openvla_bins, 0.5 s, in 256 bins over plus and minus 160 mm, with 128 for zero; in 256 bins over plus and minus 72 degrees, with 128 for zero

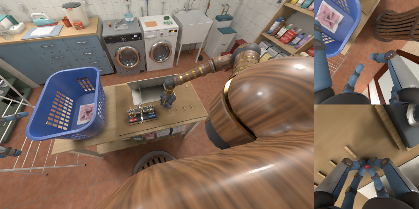R 92 3 973, 0 52 85, -32 -81 50, 12, tips 0 -15 178, 17 0 178, 0 17 178, -15 0 178. L -529 175 370, 14 47 87, 99 -13 -9, 33, tips 0 27 179, 146 0 158, 0 -27 179, -146 0 157. Base. Head -28 58. Camera 1659, 0 -52 -85

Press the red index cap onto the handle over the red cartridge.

124 109 94 128 128 128 0 128 127 129 129 128 129 128 128 128 128 128 128 128 128 128 128 128 128 44 128 128 128 128 128 128 128 128 128 128 128 128 128 128 128 128 128
